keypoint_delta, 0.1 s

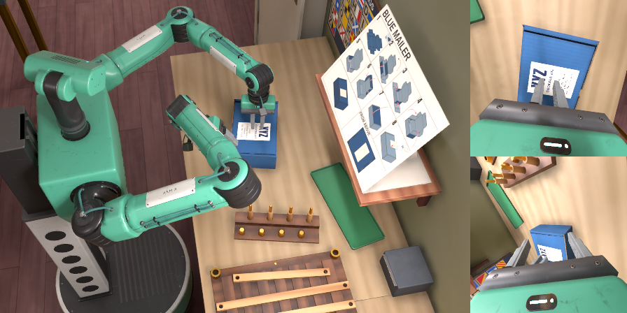R -52 1342 970, 57 82 -4, -82 57 7, 80. L 61 1401 1098, -1 99 -14, -100 0 6, 19. Base. Camera 2373, -1 82 57, 100 1 0

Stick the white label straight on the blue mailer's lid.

R506486480488515500480502500 L477509503490500500510500499 B500500500
